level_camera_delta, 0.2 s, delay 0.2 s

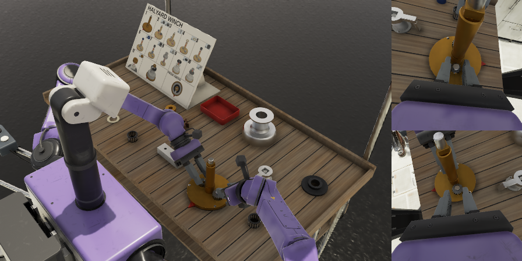R 100 986 841, -37 69 62, 86 0 51, 30. L 32 1025 926, 52 64 -56, -73 0 -68, 30. Base. Camera 1070, 1 66 75, 100 -1 0

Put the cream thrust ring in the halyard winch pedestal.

R514495490500506500500 L491488510500500500500 B500500500
